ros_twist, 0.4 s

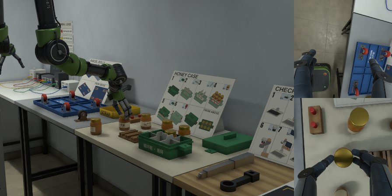R 523 -133 77, 35 -3 -94, -6 -100 1, 43, tips 0 -31 146, 12 29 147, -12 30 147. L 301 691 248, 17 17 -97, 99 -2 17, 126, tips 0 75 145, 12 -74 147, -12 -74 147. Base. Camera -557 -1558 507, 64 74 -19, 76 -65 0

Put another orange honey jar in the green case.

right_twist: {linear: {x: 0.001, y: 0.000, z: 0.001}, angular: {x: 0.00, y: 0.00, z: 0.00}}
right_gripper: {position: 0.023}
right_thumb: {thumb_x: 0.000, thumb_y: 0.076, thumb_z: -0.035}
right_index: {index_x: 0.000, index_y: -0.058, index_z: -0.022}
right_middle: {middle_x: 0.000, middle_y: -0.058, middle_z: -0.022}
left_twist: {linear: {x: 0.000, y: 0.000, z: 0.000}, angular: {x: 0.00, y: 0.00, z: 0.00}}
left_gripper: {position: 0.126}
left_thumb: {thumb_x: 0.000, thumb_y: 0.000, thumb_z: 0.000}
left_index: {index_x: 0.000, index_y: 0.000, index_z: 0.000}
left_middle: {middle_x: 0.000, middle_y: 0.000, middle_z: 0.000}
cmd_vel: {linear: {x: 0.000, y: 0.000}, angular: {z: 0.000}}
